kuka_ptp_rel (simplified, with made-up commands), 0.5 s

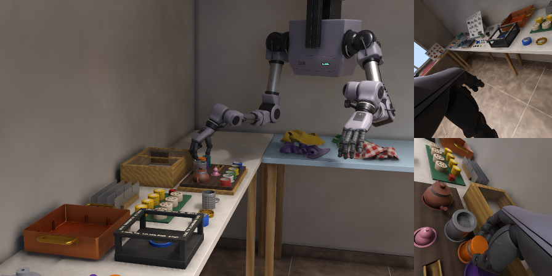R joints 5 1 93 -15 -64 26, 512 -315 89, 0 0 -100, 92 -40 0, 30, tips 14 23 124, 22 69 125, 5 67 125, -12 43 56, -28 40 51. L joints 25 25 92 25 -80 1, 592 425 246, 0 0 -100, -100 0 0, 96, tips 15 12 123, 26 -105 124, 5 -106 125, -16 -106 122, -40 -102 103. Torso joints 612. Base. Camera 2155 1108 628, -75 -63 -20, -65 76 0

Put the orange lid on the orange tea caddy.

R: PTP_REL {A1 -3.55, A2 -1.16, A3 -0.02, A4 -5.17, A5 9.51, A6 3.11}
R: GRIP(15.0)
L: PTP_REL {A1 0.07, A2 -0.07, A3 -0.07, A4 -0.05, A5 0.01, A6 -0.03}
